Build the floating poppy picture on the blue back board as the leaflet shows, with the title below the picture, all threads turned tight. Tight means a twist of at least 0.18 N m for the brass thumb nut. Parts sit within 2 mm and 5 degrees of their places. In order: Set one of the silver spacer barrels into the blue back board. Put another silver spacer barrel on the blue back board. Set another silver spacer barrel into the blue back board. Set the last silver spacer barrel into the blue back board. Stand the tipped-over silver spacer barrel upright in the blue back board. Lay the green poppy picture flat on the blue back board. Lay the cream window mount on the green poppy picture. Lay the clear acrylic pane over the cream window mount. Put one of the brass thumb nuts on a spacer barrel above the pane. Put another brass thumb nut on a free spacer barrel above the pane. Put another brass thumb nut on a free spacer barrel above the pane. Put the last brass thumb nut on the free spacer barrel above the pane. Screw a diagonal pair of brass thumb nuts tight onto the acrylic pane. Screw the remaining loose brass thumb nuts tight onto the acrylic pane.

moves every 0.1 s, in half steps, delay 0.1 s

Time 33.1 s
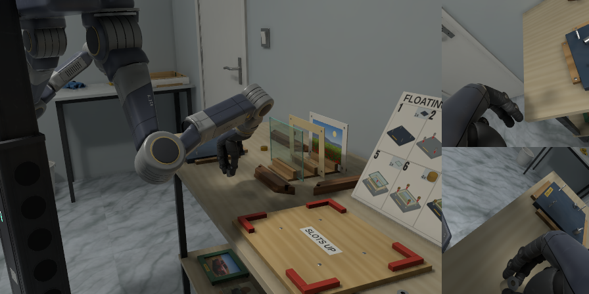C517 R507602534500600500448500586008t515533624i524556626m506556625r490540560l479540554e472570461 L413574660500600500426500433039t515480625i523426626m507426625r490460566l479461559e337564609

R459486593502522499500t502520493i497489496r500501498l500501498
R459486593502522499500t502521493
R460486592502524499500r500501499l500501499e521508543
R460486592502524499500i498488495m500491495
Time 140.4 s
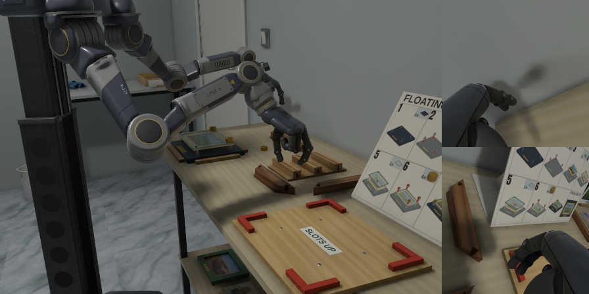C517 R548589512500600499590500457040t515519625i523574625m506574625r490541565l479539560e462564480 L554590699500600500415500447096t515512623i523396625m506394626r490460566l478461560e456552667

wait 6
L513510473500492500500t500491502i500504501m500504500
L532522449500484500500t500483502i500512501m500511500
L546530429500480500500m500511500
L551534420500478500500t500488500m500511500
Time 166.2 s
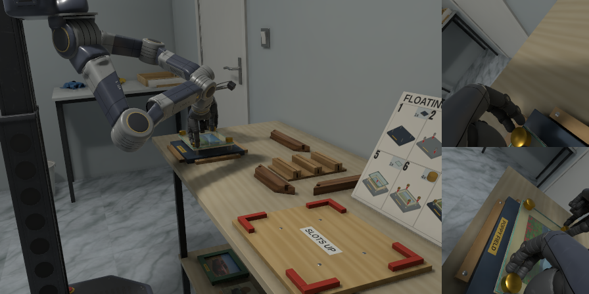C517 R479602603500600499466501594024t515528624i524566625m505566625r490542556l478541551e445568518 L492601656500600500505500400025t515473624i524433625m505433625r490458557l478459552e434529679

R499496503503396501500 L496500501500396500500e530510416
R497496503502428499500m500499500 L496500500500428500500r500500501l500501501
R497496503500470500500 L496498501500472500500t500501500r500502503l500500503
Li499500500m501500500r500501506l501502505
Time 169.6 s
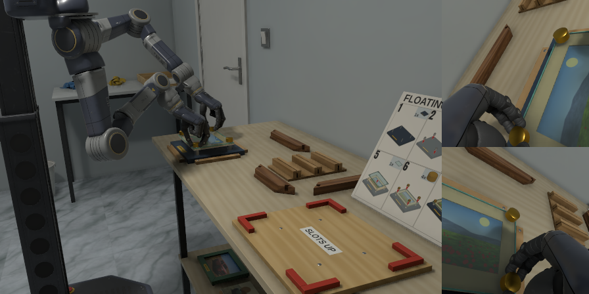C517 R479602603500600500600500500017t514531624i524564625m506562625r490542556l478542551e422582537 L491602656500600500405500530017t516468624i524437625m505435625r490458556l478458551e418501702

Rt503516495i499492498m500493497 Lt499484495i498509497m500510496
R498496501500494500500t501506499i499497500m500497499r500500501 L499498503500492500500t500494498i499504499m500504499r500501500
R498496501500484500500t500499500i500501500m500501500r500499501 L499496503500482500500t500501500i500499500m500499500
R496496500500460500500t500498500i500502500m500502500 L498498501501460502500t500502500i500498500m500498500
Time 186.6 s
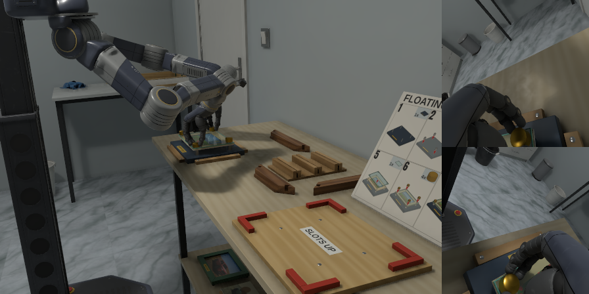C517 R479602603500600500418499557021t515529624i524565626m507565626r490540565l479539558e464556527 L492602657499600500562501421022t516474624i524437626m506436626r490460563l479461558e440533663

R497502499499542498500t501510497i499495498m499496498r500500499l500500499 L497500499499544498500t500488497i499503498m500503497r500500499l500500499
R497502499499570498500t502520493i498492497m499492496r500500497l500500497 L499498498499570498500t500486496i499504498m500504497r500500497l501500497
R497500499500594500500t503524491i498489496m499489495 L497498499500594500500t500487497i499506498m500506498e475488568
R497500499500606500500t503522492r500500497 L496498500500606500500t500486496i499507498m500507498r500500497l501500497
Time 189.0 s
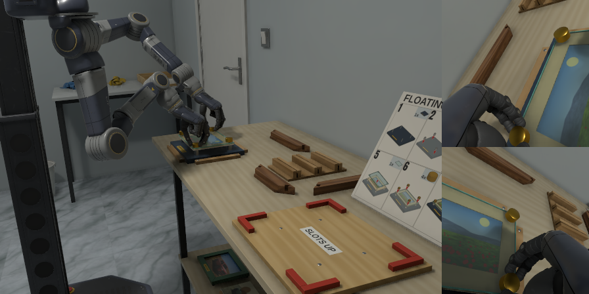C517 R479602603500600500600500501018t517531624i524564625m506564625r490543556l478542551e422582537 L491602656500600500405500530018t516469623i524436625m506435625r490457556l478458551e417504704

R497498497500466500500t500498500i501501500m500502500r500499500 L496498501501464502500t501502500i500498500m500499500
R497500497501438502500t500498500i500503500m500503500e461504500 L498498501500438500500i500499500m500499500e490564506
R497498499501424502500e425508522 L501496502499422498500
R499498498502418499500 L505496502501414497500t500501500
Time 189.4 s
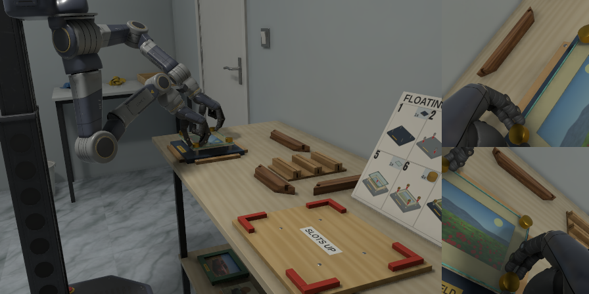C517 R479602603499600499594502533023t517529624i525567626m506567625r490542556l478542551e414584537 L491602656500600500400500498024t517470623i524432626m506431626r490457556l478458551e414512705

R500498500501412497500e504496488 L504496500502408499500e542548458
R500500500501404497500i500499500 L502500499500402500500
R500502496500396500500t500499500l500500501 L504500499500396500500i499501500e560538432
R500502496500392500500 L503498497500392500500
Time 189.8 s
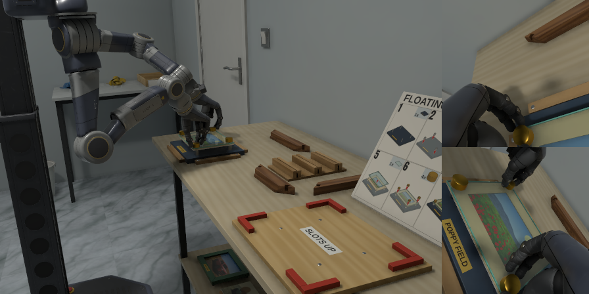C517 R479602604500600500551500586024t517528624i525567626m506567625r490542556l478542551e413583535 L491602657500600499425500433024t516472623i524433626m506432625r490457556l478458551e421523698

R501500497500390500500 L503498497502390499500e558530416
R498498501501390502500t499499500r500499502l500500501 L500500500501390502500
R499496503501390502500l500500501 L500498500500390500500
R499496503500392500500l500500501 L498498501500392500500t502497500e537518413
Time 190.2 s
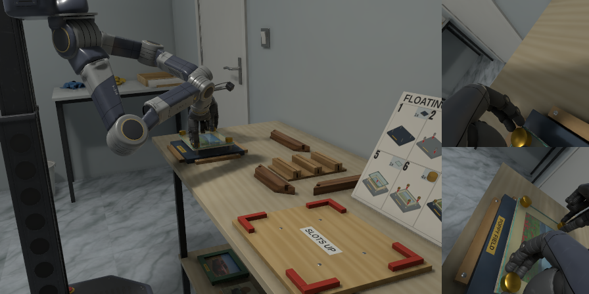C517 R479602603500600499472501596025t517527624i525567626m506568625r490541557l478542552e441572521 L492602657500600500499500400025t516473624i523433626m506432625r490457556l478458551e433531681

R497496503502394499500r500500502 L496500501500394500500
R497496503503416501500l501499501 L496498501500416500500t502497499
R497498503501458502500i499500500r500500502l500500501 L496500501500458500500
Rr500498503l501498503 L497498503
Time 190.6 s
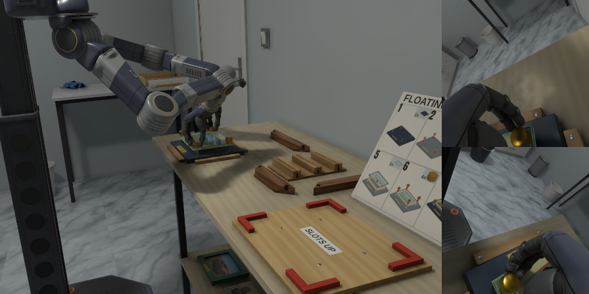C517 R480602603499600500418499557025t516527624i525567626m506567625r490541559l478541553e461560529 L492602656500600500562500422024t517472624i523433626m506432625r490457556l478458551e439534664

R496498500t499499500r500498503l500499503
Rr500498503l501498505
Rr500500502l501498503
Rr500500502l501499503 Lt499497500
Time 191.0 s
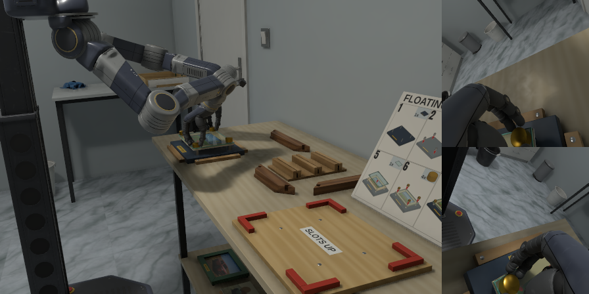C517 R479602603499600500417499555026t515526624i524567626m506567625r490539563l478540557e462559530 L492602657500600500563500423024t518472623i523433626m506432625r490457556l478458551e440533663

R498502501
R498502501r500501501
Rr500501501
Lt500497499
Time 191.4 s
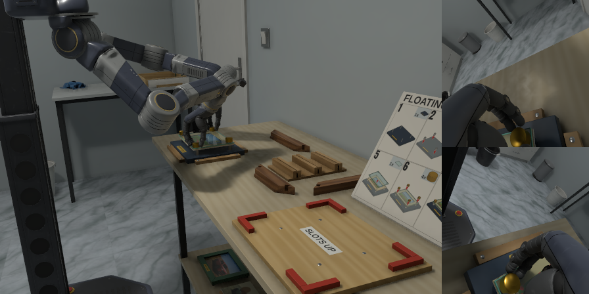C517 R479602603499600500417499556026t515526624i524567626m506567625r490540565l479539559e462559530 L492602657500600500563500422024t517472624i523433626m506432625r490457556l478458551e440533663

Rr500501501
Rt500503500i500496500m500496500 Lt498501500i500504500m500504500r500503510l501503509
R498500501499504498500t500505500i500494500m500495500 L496500501500504500500t498502501i500506500m500505500
R498502501499510498500m500495500 L496500501500510500500t498503501m500505500
R498502501500526500500t499500500i500498499m500499499 L496500500500526500500t499497500i500502499m500501499l500500502
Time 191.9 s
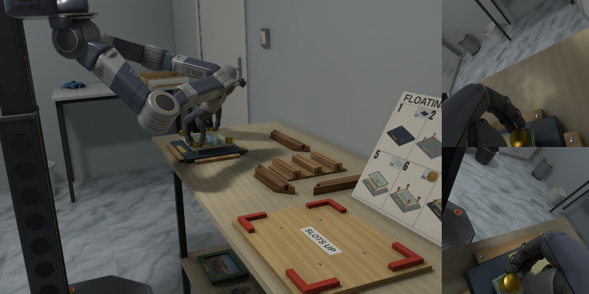C517 R480602603500600500418500557021t515528624i524564626m506565626r490540566l479539559e461559529 L492602657500600500561500421022t516474624i523437626m506436626r490460565l479461559e440534663

R497500499500546500500t501508498i499495498m500496498r500500499e468522474 L497500499500546500500t501486497i500504498m500504498r500499499l500499498e491496531
R497500499500572500500t502518495i498491497m500492497r500500497l500500498 L499500498500572500500t502477493i499508497m500507497r500500497l501500497
R497500499499596498500t503519494m500492497 L497500499500596500500t502477492i498510496m499509496l501500497e475488569
R497500499499606498500r500500497l501500497 L496498501500606500500t501477492i498512496m499511496r500500497l501499497
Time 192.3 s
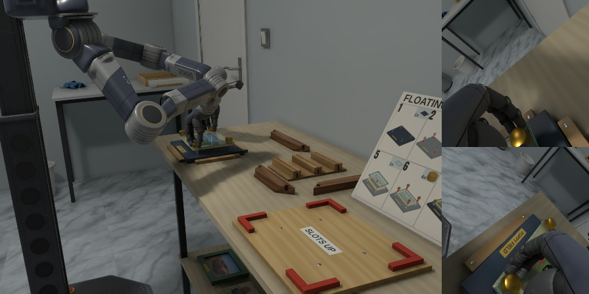C517 R479603603499600500450500587018t515530624i524563625m506564625r490540564l479539558e453565524 L492602657500600500522500402018t516470624i524438625m506436625r490460564l479461557e437533671

R497502499500608500500t503518494i498490497m499490496r500500497 L496498501500608500500r500500497l501500497e461474582
R498502501500608500500t503519493i498489496m499489495l501501497 L496500501500608500500l500500498
R498502501497608499500t504520493r499500497 L494500502500608500500r500500497l500500498e447466580
R498500501497608499500t504522492i498489496m500489495l500500498 L494500502498606501500
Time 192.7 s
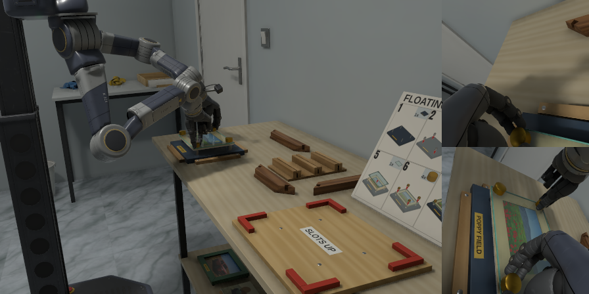C517 R479603603499600500529500596017t515531624i524562625m506564625r491540561l479540555e428578524 L492602656500600501443501418017t517470624i524438625m505438625r490460561l479461554e429528688

R499498498499604498500t504521493i498490497m500490496r500501497l500500498 L494500502498604501500r500499497l500499498e443460565
R497498499499596498500t504522492m500489496l500500498 L494498502500594500500
R497500497498584501500r500501498e489500517 L494498502500584500500e462458536
R495500498498576501500m499490496l500501498e552498474 L496500501498576501500t498480492i498514495r499499499l500499499
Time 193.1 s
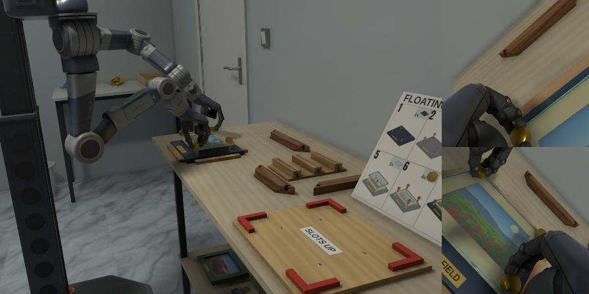C517 R479603603499600501587500549017t515530624i524562625m506563625r491541558l479540553e404584543 L492602656500600501402500479017t518468624i524437625m505437625r490459558l479460552e417520702

R497500497497568499500i497489496r499501499 L496500501498566501500
R497500497497560499500e556498483 L496500501498558501500e514432491
R497498497500540500500t503521493r500501499l500501499e566492494 L497498503500538500500t499481493m500513494r500499499l500499499
Rt502520493r500501499 L499498503499514498500
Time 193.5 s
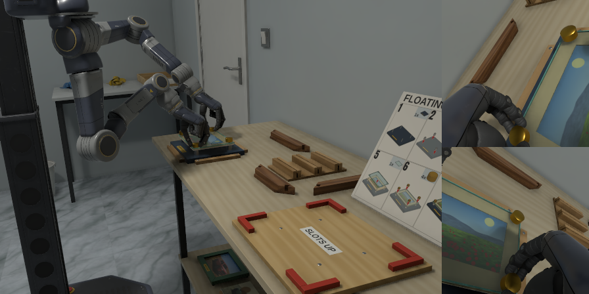C517 R479603604500600501600500504017t516531624i524563625m505564625r490542557l478541551e415583539 L491602656500600500404500527016t516468623i525437625m505436625r490458557l478459552e416507705

R499498496498504501500 L499498503
hold
Rt502521492
Rt502519493i499489497m500490496 Lt500482494i497513496m500512495r500499499
